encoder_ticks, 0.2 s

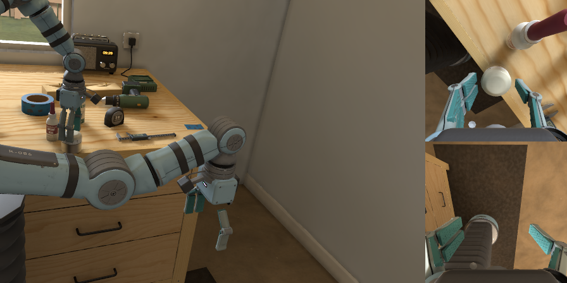R joints 69 0 45 0 -115 0, 553 -212 109, 0 0 -100, 0 -100 0, 120. L joints -47 141 99 133 -36 157, 382 389 66, 0 0 -100, 54 84 0, 76. Torso joints 358. Camera 147 -804 650, 49 77 -42, 87 -46 18
2836,2048,2564,2048,744,2048,120,1514,3651,3179,3564,1634,3834,76,358

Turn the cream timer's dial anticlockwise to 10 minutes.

2833,2049,2570,2049,741,2048,120,1583,3646,3192,3565,1575,3836,76,358
